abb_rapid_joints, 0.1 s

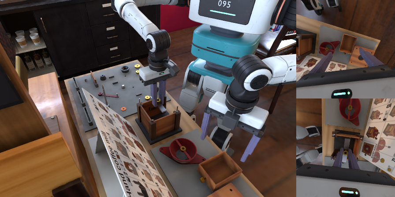R joints 96 22 -103 92 -84 79 4, 465 -71 923, -1 0 -100, 90 -43 0, 20. L joints 94 38 -95 83 -87 88 -135, 533 220 957, 0 0 -100, 0 100 0, 113. Torso joints 386. Base. Camera 933 272 1455, -57 -48 -66, -62 78 -3
T_ROB_R: MoveAbsJ [96.1,21.9,-103.1,92.3,-84.4,79.4,4.4], vmax, fine, tool0;
T_ROB_R: g_MoveTo 19.5;
T_ROB_L: MoveAbsJ [94.0,38.1,-95.2,83.1,-86.6,87.7,-135.2], vmax, fine, tool0;
T_ROB_L: g_MoveTo 113.0;
Set_torso [386.2];
Set_base [0.0,0.0,0.0];

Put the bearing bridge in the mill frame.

T_ROB_R: MoveAbsJ [95.4,21.4,-103.3,91.7,-85.1,78.7,3.7], vmax, fine, tool0;
T_ROB_R: g_MoveTo 0.0;
T_ROB_L: MoveAbsJ [93.9,38.1,-95.2,83.1,-86.6,87.6,-135.2], vmax, fine, tool0;
